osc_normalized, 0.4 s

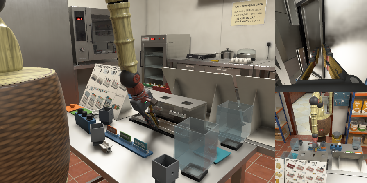R 627 -146 44, 51 -12 -85, -82 22 -52, 13. Base. Camera -208 -598 435, 81 53 -24, 54 -84 -2

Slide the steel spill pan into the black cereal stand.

[0.057, -0.006, -0.001, -0.057, -0.199, 0.004, 0.80, 0.000, 0.000, 0.000]
